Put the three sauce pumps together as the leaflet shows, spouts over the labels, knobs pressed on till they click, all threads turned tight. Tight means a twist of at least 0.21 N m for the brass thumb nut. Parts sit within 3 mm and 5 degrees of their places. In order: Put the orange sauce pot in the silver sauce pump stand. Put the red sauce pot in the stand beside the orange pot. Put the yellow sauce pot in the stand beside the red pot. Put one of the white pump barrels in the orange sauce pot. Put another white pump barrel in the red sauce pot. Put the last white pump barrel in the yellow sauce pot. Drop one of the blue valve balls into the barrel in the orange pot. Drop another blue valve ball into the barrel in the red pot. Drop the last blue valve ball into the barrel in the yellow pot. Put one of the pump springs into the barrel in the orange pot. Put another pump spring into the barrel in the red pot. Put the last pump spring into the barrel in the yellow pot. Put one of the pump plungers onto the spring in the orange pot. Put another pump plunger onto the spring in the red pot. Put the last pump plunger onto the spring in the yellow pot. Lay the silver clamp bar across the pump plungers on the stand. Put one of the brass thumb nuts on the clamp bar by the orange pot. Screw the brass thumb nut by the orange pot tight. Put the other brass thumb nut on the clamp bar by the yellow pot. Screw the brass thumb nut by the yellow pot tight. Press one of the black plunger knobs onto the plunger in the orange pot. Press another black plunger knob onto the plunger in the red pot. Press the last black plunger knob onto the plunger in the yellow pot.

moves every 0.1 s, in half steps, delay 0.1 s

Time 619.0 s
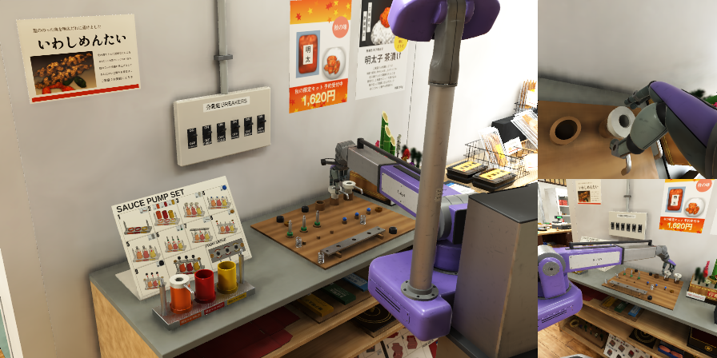C521 R571709775501600500493500600069t515505622i524590623m506590623r492531578l482532570e583658723

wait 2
Rt500502499m500498500
Rt500505499i500496500m500495500
Rt500505500m500495500
Ri500496500m500495500
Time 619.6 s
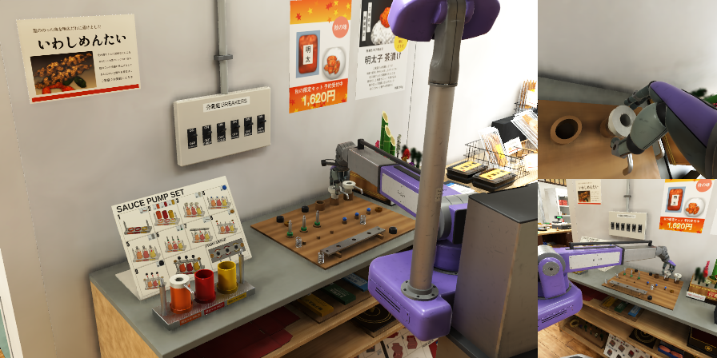C521 R571711775500600500493500600066t515507622i524589623m506588623r492531578l482532570e584659723

Ri500495500m500495500
Rt500502500i500494500m500495500
Rt500502500i500494500m500495500
Rt500503500i500495500m500495500
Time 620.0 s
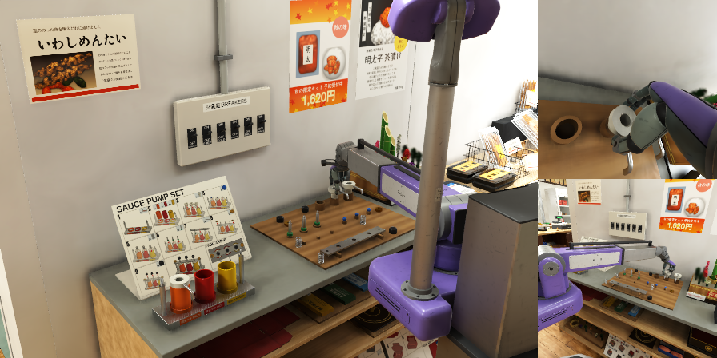C521 R571711775500600500493500600054t515511622i524581623m506581623r492531578l482532570e584659723

Rt500503500i500495500m500495500
Rt500499500i500495500m500501500
Rt500506499i500498500m500498499r500500499
Rt501519496i499493499m500492498r500499496l501500497
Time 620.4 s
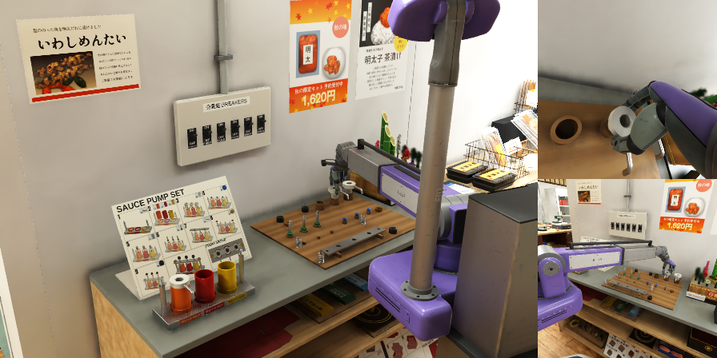C521 R571710775500600500493500600051t515511622i524577623m506579623r492531578l482532570e584658723

Rt503530493i499487499m500486497l501499496
Rt503530492i498484498m500484496r500499496l502499496
Rt502530492i498482498m499482496r500499496l501499496
Rm499482495r500499496l501499496
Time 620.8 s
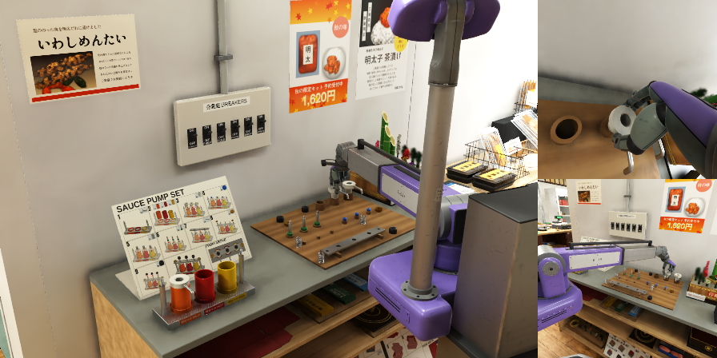C521 R571711775500600500493500600047t515515622i524578623m506578623r492530575l483531567e584659723

Rr500499496l501499496
Rm500483495r500499496l501500496
Rr500499496l501500497
hold
R500486498r500499496l500500498
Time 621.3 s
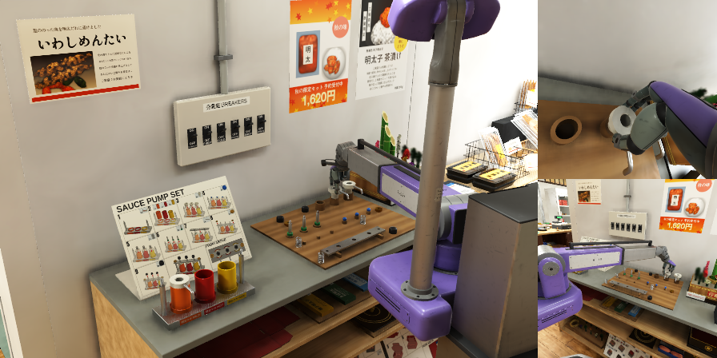C521 R571710775500600500493500600047t515515622i524577623m506577623r492529569l484530560e584659723

R500462498
R500446498t502531491r500500496l500501498
R500442496
R491446483
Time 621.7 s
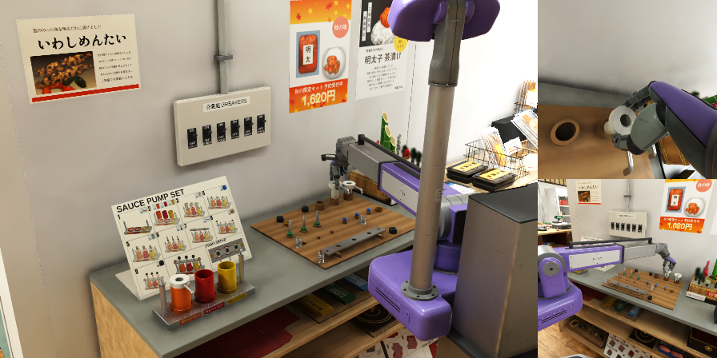C521 R571705775500600500493500600047t515515622i524577623m506577623r492528567l483530558e583654723

R480450465r500500497
R465448442
R454444425
R443440413
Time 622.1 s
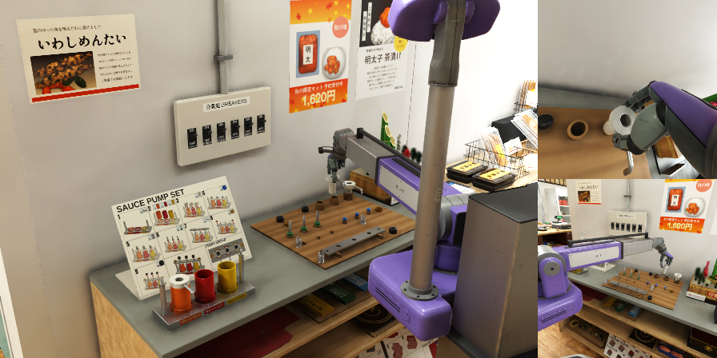C521 R566694767500600500493500600047t515515622i524577623m506577623r492528564l483531557e580645717

R441442406
R440446404
R440448402
R438454400
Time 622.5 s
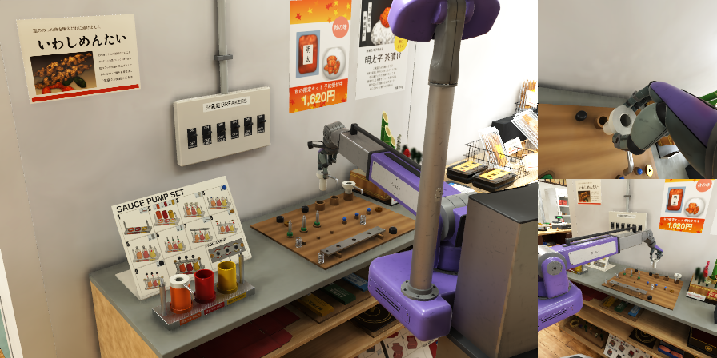C521 R554683749500600501493499600047t515515622i524577623m506577623r492528564l483531557e571636700

R438460400
R436468398
R436476398
R434484396
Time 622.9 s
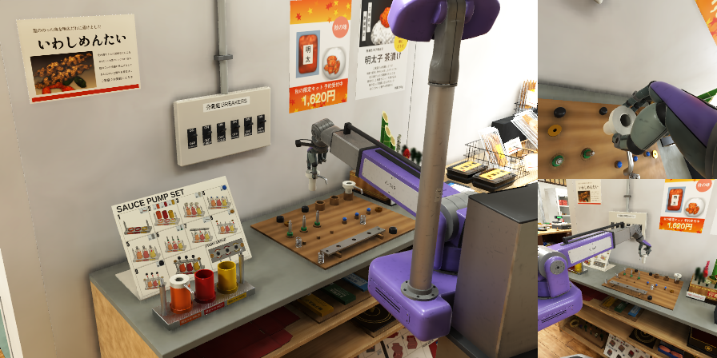C521 R541676730500600501493499600047t515515622i524577623m506577623r492528564l483531557e561630682

R432492396
R432500394
R434502396
R434500396
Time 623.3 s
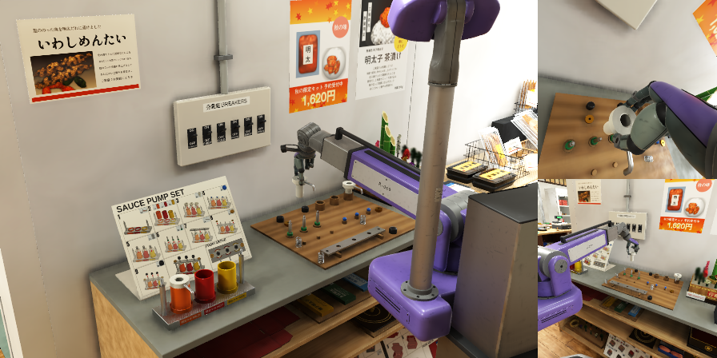C521 R528675709500600501493499600047t515515622i524577623m506577623r492528564l483531557e551629664

R434496396
R432494396
R434490396
R434488396
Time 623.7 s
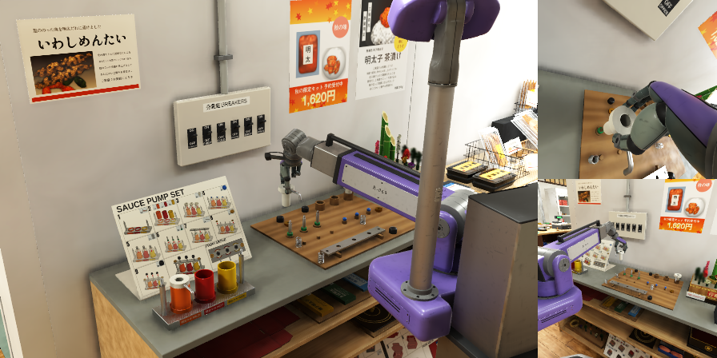C521 R514675689500600501493499600047t515515622i524577623m506577623r492528564l483531557e541629647

R436486396
R434486396
R434484396
R432484396
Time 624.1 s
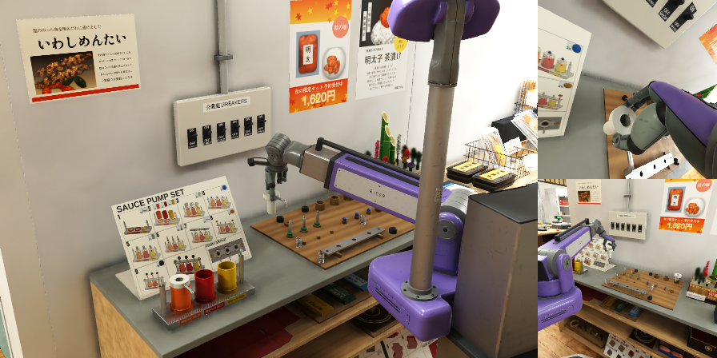C521 R501672668500600501493499600047t515515622i524577623m506577623r492528564l483531557e530627630

R434482398
R434484398
R434486398
R434490398
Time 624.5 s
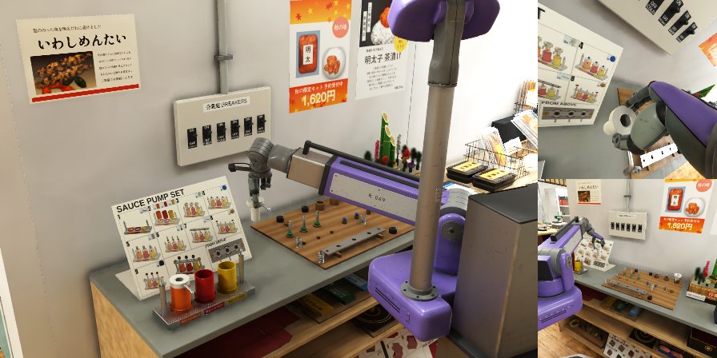C521 R488670648500600501493499600047t515515622i524577623m506577623r492528564l483531557e519625613

R432494396
R434500398
R434506398
R434510398
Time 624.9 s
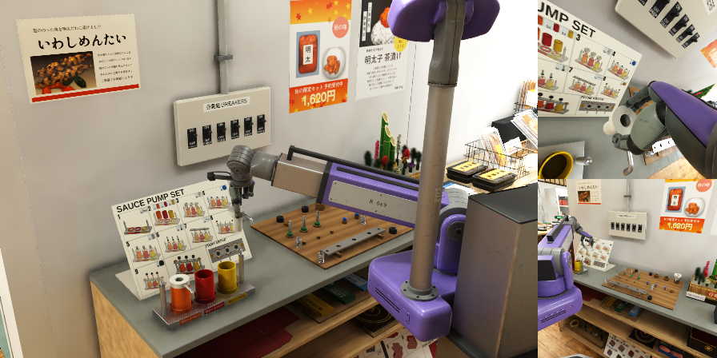C521 R475669628500600501493499600047t515515622i524577623m506577623r492528564l483531557e506624597

R434516398
R434522398
R436530402
R445542413
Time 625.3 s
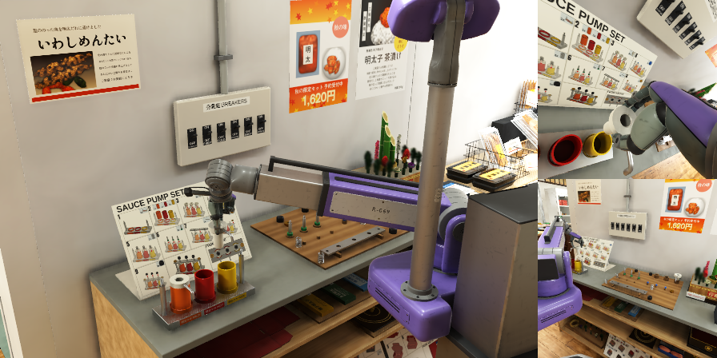C521 R461673607500600501493499600047t515515622i524577623m506577623r492528564l483531557e494626580

R456556429
R471566452
R485574475
R496570494
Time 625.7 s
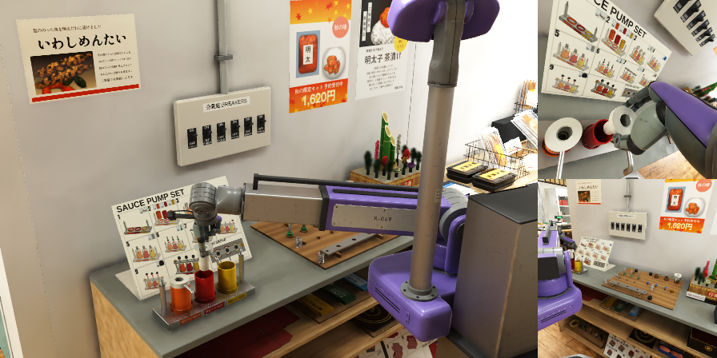C521 R453683595500600501493499600047t515515622i524577623m506577623r492528564l483531557e484635568

R500562500
R502542502
hold
R504504500
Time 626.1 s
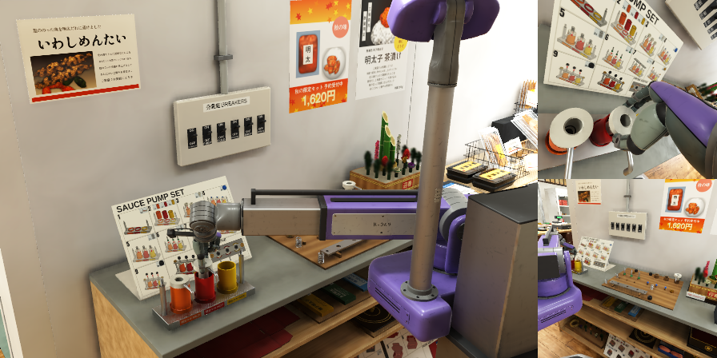C521 R453696594500600500493500600047t515515622i524577623m506577623r492528564l483531557e484646567

R502498500
hold
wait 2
R502496502
R504496504
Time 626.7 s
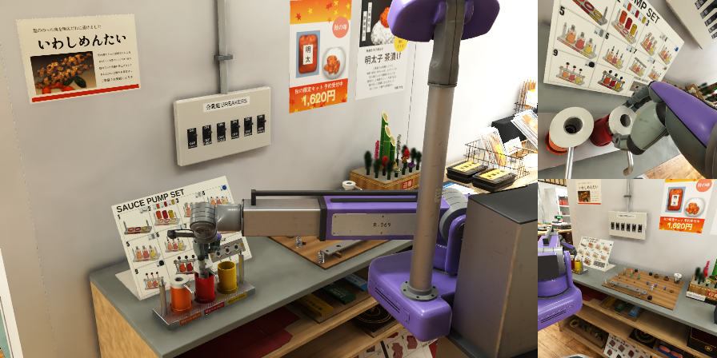C521 R453696594500600500493500600047t515515622i524577623m506577623r492528564l483531557e484646567

hold
R502498502
hold
hold
R502508498500504500500
